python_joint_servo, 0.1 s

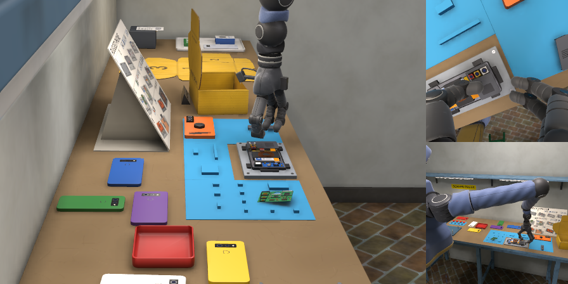R joints 109 51 -139 96 -55 8 -125, 752 -492 45, 0 0 -100, -23 -97 0, 49, tips 0 -37 159, 15 35 161, -15 35 161. Torso joints 744. Base. Camera 514 1229 622, 20 -92 -33, -97 -22 3
arm.servo_j([1.905, 0.892, -2.429, 1.672, -0.962, 0.144, -2.174])
arm.gripper.move(0.049)
arm.move_thumb(0.000, -0.037, 0.159)
arm.move_index(0.015, 0.035, 0.161)
arm.move_middle(-0.015, 0.035, 0.161)
torso.move(0.744)
base.move(0.000, 0.000, 0.000)

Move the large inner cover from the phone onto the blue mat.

arm.servo_j([1.897, 0.880, -2.417, 1.700, -0.962, 0.128, -2.513])
